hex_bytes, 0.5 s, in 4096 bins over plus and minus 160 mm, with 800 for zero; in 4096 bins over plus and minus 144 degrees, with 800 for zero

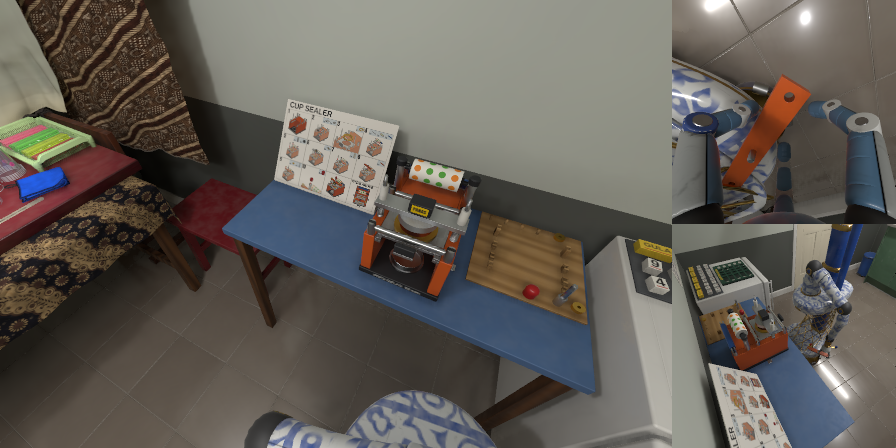R -91 1197 86, 0 100 0, -10 0 100, 63, tips 0 -40 147, 34 20 146, -34 20 147. Base. Camera 1479, 0 72 69, 100 0 0

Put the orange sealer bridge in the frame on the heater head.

5AD79D6DA7FF8048368CD800800800800800800800800800800800800
